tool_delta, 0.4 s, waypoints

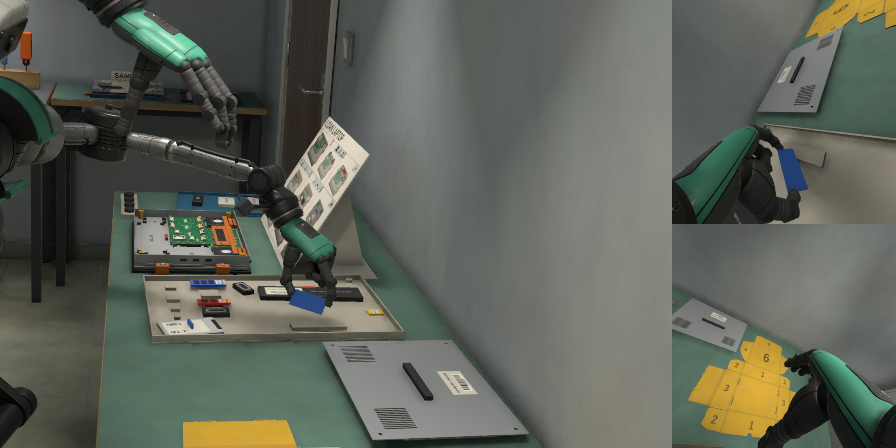R -166 215 1085, 0 100 0, 100 0 -7, 96, tips 15 -12 123, 21 106 124, 4 106 125, -13 107 122, -28 104 102. L -1 607 1647, 3 100 2, -88 2 48, 40, tips 15 -12 118, 16 -90 123, 7 -45 63, -10 -42 56, -22 -42 51. Base. Camera 658, 2 27 96, 100 -8 0

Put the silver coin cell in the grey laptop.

R500500500 L487504500501469500485t499495498i501514499m500501500r499500500l501500500 B500500500
